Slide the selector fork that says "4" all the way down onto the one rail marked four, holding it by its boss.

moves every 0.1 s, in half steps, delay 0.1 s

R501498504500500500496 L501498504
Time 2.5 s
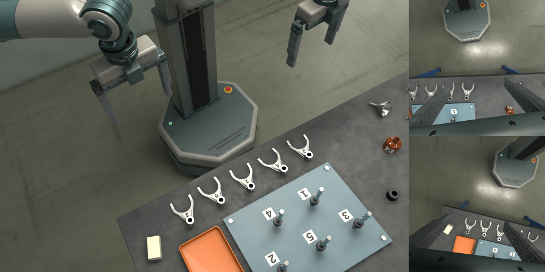C559 R456658366500600500583500556128e375603391 L564671416500600500583500556128e626606475

R510502503
R527510502498500498493
R552524499496500497500
R578536498494498497491
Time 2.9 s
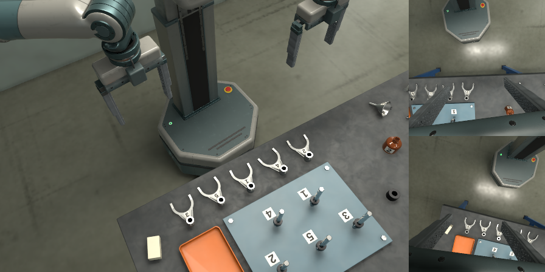C559 R458659366500600500583500556117e376603390 L564671416500600500583500556128e626605475

R600548497493498495500
R614554495491498495491e588468452
R623560496491498493500e598470450
R626562495491498493491e606476449
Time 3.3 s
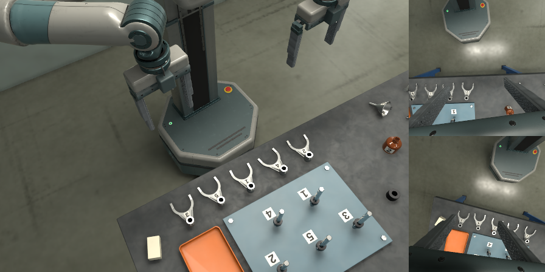C559 R473666364502600496583500556099e386599384 L564671416500600500583500556128e626605475

R628562495491498491500e610482451
R628562495491498491492e615492452
R628562495489498491500e619496456
R628562495489498491491e622502459
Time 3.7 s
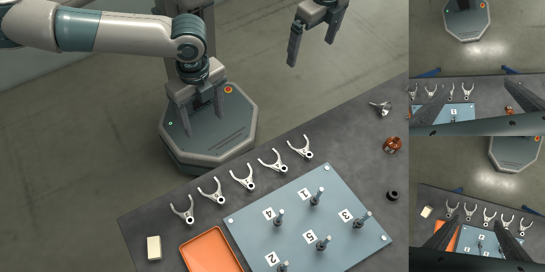C559 R493677363506599491582500557082e404595376 L564671416500600500583500556128e626605475

R628562495489498491500e624508463
R628562495491498491491e625518467
R626566495491498491500e627522473
R622570494491498491491
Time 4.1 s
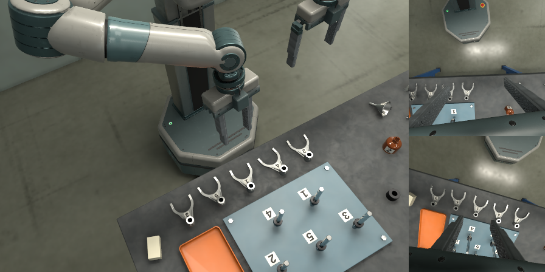C559 R514687362509599486582500558064e424595370 L564671416500600500583500556128e626605475

R616578494489498491500
R608586493489498491500
R600596495489498491500
R590604494491498491500
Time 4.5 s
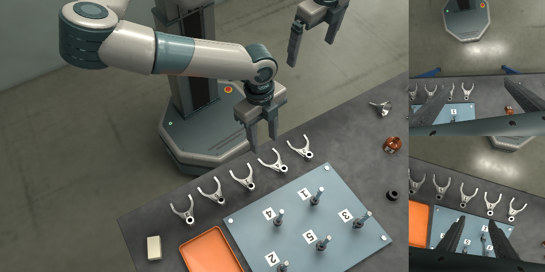C559 R532700360513597481581501559055e443601367 L564671417500600500583500556128e625605475

R580610495491498493500e594572493
R566610497
R552598499495500495500
R536580499
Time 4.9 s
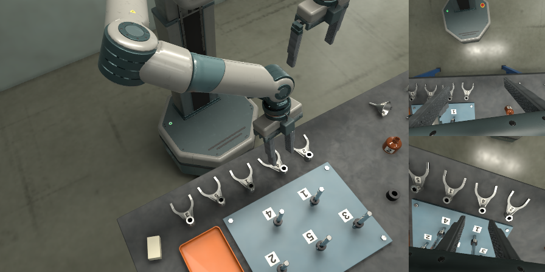C559 R545718360516596478580501560055e458611366 L564671417500600500583500556128e626605475

R522554499
R510530501
hold
R500502502
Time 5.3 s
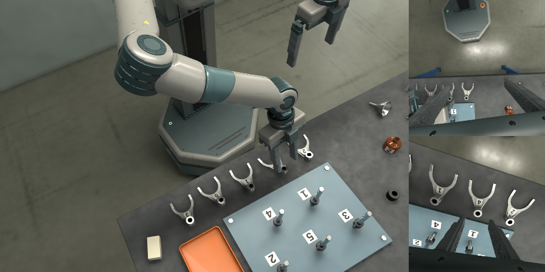C559 R549727359517596477581500559055e464619366 L564671417500600500583500556128e626605475

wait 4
R498496502
R499496504
hold
hold
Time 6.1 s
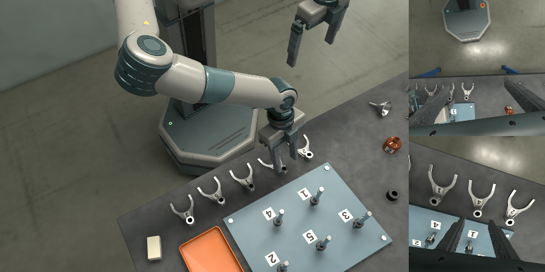C559 R549727359517596477581500559055e464619366 L564671417500600500583500556128e626605475

hold
R498514502
R500532500
R500554500
R500564500
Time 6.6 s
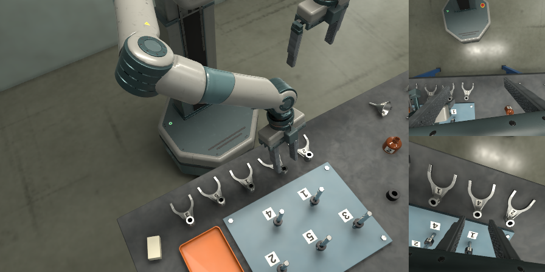C559 R549729359517596477581500559055e464621366 L564671417500600500583500556128e626605475

R500560500
R500550500498502500500
R500530502e519522504
R498514502
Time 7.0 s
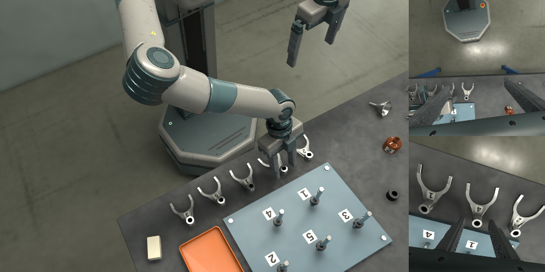C559 R549739359517596477581500559055e466628366 L564671416500600500583500556128e626605475

R498504502500500500500
R498500502500500500460
R498498502500500500460
R498498502500500500460
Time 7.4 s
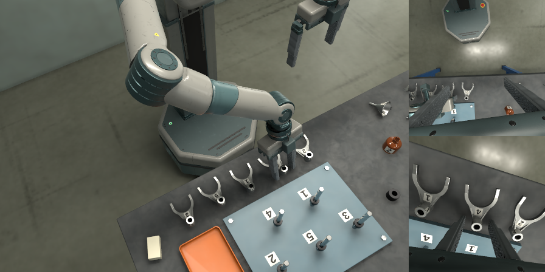C559 R549741359517596477581500559054e467628366 L564671417500600500583500556128e626605475

R498498502500500500477
hold
hold
R500480502
R500458502
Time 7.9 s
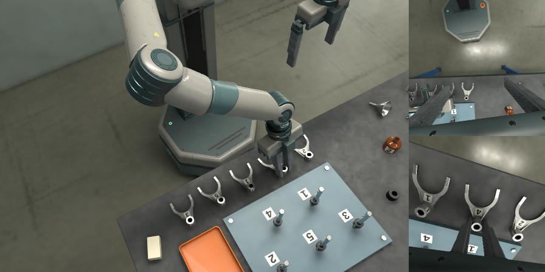C559 R549741359517596477581500559023e467628366 L564671417500600500583500556128e626605475

R500424502
R498398500
R495378495502500502500
R494368485e475420505
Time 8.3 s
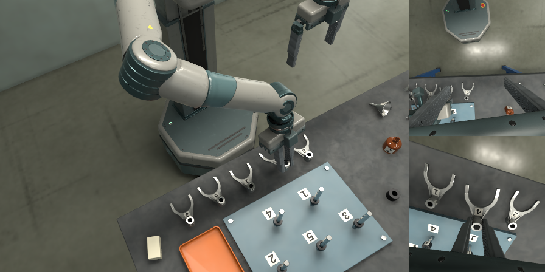C559 R549729359517596476581500559023e465622366 L564671417500600500583500556128e626605475

R489372463e471426506
R484384440503500504500
R479410416
R475436404502500502500
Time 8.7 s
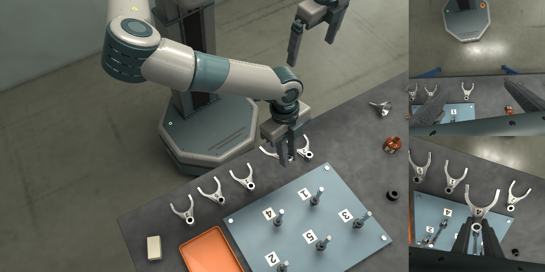C559 R547710352516596478581500559023e460610366 L564671417500600500583500556128e626605475

R476464410
R480482426
R486492453500500500500
hold
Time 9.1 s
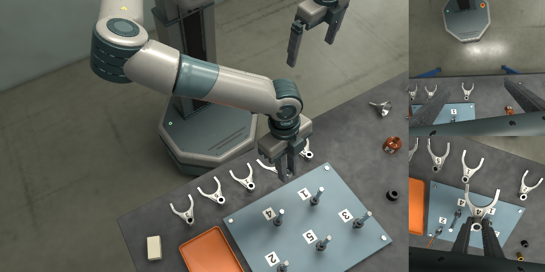C559 R544704337515597479581500559023e454609366 L564671416500600500583500556128e626605475

hold
hold
hold
R496498488
R492498471
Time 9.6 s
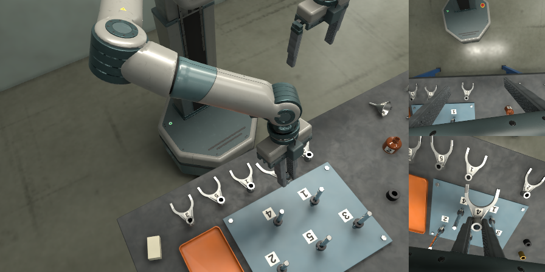C559 R543704336515597479581500559023e454609366 L564671417500600500583500556128e626605475

R487500445
R482500426
R479504416
R479506418
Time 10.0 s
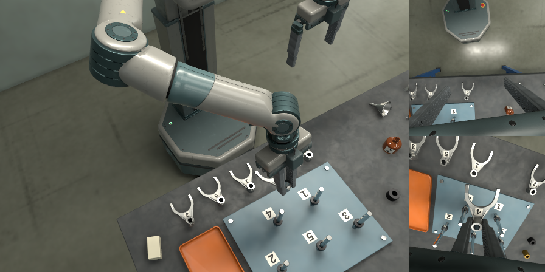C559 R542704329515597480581500559023e453611365 L564671417500600500583500556128e626605475

R484510438
R491516461
R496516482
R499516496
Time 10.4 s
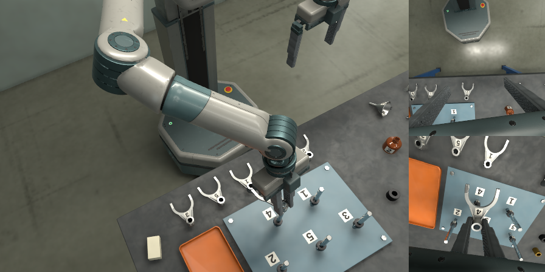C559 R539706318515597480581500559023e453616364 L564671416500600500583500556128e626605475

R500514502498500500500
R498512502
R498508502
R498506502
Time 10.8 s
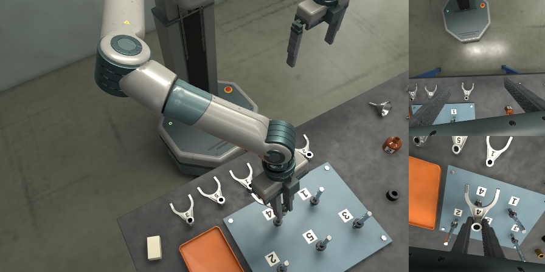C559 R539708317515597479581500559023e454618364 L564671417500600500583500556128e626605475

hold
hold
hold
hold
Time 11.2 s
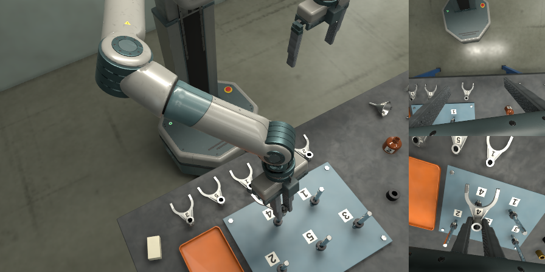C559 R539710317515597479581500559023e454618364 L564671417500600500583500556128e626605475

R498510500e512506500
R500526502
R500548502
R500564502
R500572502
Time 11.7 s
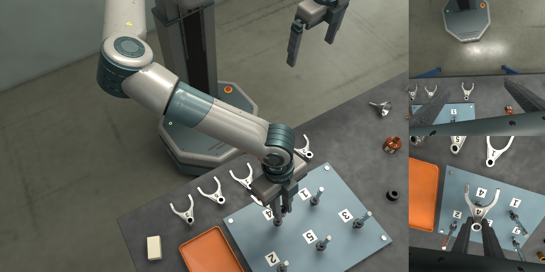C559 R539714317515597479581500559023e455621364 L564671417500600500583500556128e626605475

R500570502
R498558502
R500542502
R500528502
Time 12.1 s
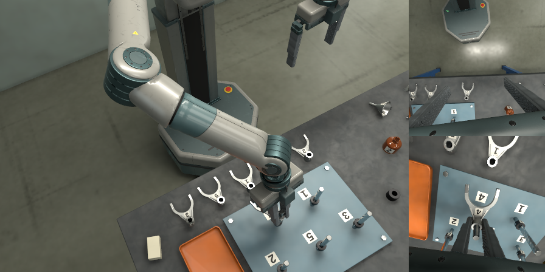C559 R539724317515597479581500559023e457626364 L564671417500600500583500556128e626605475

R500516502
R500508502
hold
hold
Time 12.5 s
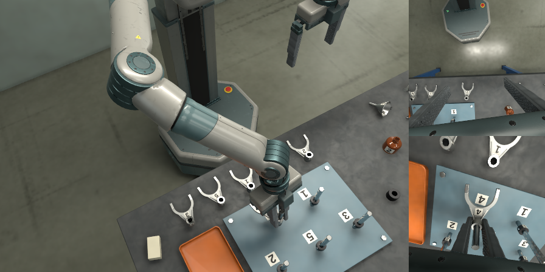C559 R539728317515597479581500559023e458628364 L564671417500600500583500556128e626605475

R500502502500500500531
hold
R500500502
hold
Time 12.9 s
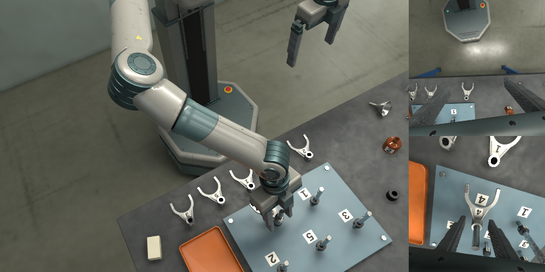C559 R539729317515597479581500559054e458628364 L564671416500600500583500556128e626605475

hold
hold
R498492502
R498478502
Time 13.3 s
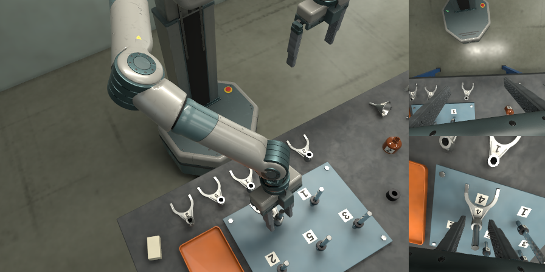C559 R539728317515597479581500559054e458628364 L564671417500600500583500556128e626605475

R498460502
R499430504
R499404504e496446503
R501380504
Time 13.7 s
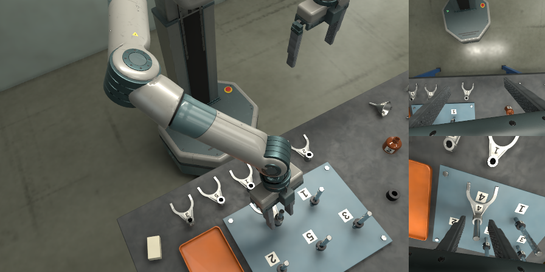C559 R539719317515597479581500559054e456623364 L564671416500600500583500556128e626605475

R499370508
R495372521
R491384536
R488408542
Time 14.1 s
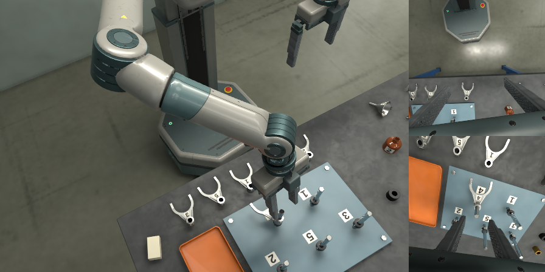C559 R539702318515596479581500559054e453614365 L564671417500600500583500556128e626605475

R489432540
R492460529
hold
hold
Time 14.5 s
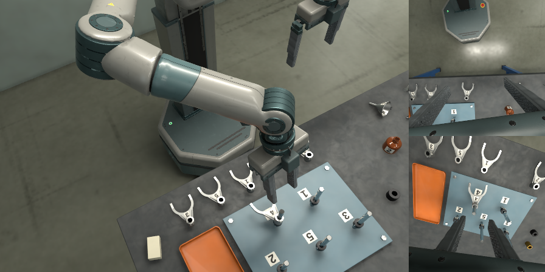C559 R537691324515596479581500559054e448606366 L564671417500600500583500556128e626605475

hold
hold
hold
hold
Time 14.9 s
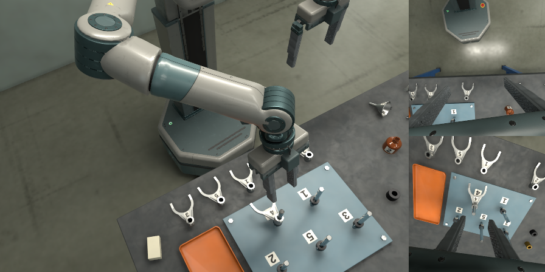C559 R537691324515597479581500559054e448606366 L564671416500600500583500556128e626605475

hold
hold
hold
hold
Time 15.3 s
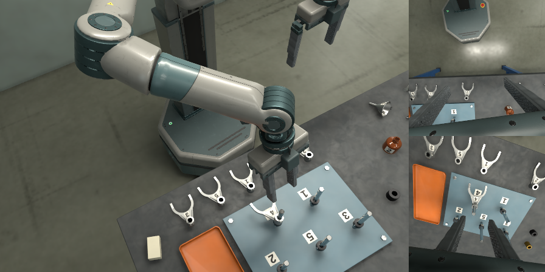C559 R537691324515597479581500559054e448606366 L564671417500600500583500556128e626605475

hold
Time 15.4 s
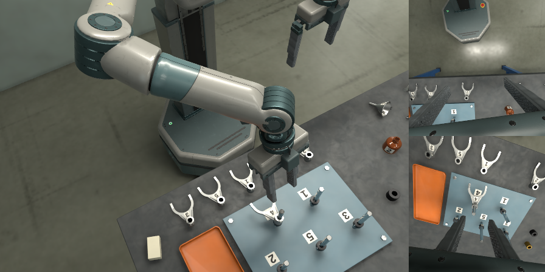C559 R537691324515597479581500559054e448606366 L564671417500600500583500556128e626605475

hold
hold
hold
R500496502
done
